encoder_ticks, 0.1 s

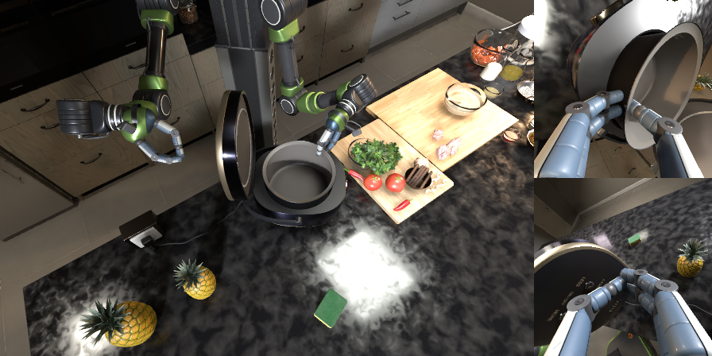R joints -8 53 83 91 -107 88, 657 73 425, 21 78 -59, 78 -49 -38, 0, tips 0 -3 144, 12 5 146, -12 5 146. L joints 61 4 130 80 -100 133, 411 420 201, 51 -30 -81, 70 -40 59, 0, tips 0 9 146, 12 -8 146, -12 -8 146. Torso joints 683. Camera 991 412 967, -49 -17 -86, -23 97 -6
1956,2651,2994,3078,831,3047,0,0,-3,144,12,5,146,-12,5,146,2740,2088,3527,2964,911,3556,0,0,9,146,12,-8,146,-12,-8,146,683

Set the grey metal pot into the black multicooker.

1956,2651,2994,3078,831,3047,0,0,-2,144,12,5,145,-12,5,145,2719,2081,3521,2917,901,3540,0,0,-19,128,12,11,137,-12,7,140,683
